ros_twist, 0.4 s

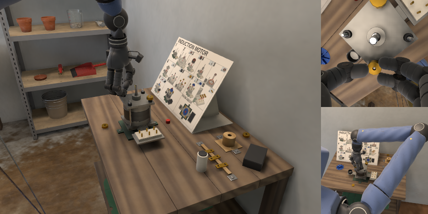R 622 -21 150, 4 10 -99, -65 -75 -10, 15, tips 0 -21 159, 15 16 160, -15 16 161. Base. Camera 481 -881 542, 28 84 -47, 95 -31 0

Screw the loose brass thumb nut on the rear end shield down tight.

twist: {linear: {x: -0.010, y: -0.018, z: 0.043}, angular: {x: -0.63, y: 0.44, z: 0.00}}
gripper: {position: 0.027}
thumb: {thumb_x: 0.000, thumb_y: -0.008, thumb_z: 0.000}
index: {index_x: 0.000, index_y: 0.016, index_z: 0.000}
middle: {middle_x: 0.000, middle_y: 0.016, middle_z: 0.000}
cmd_vel: {linear: {x: 0.000, y: 0.000}, angular: {z: 0.000}}
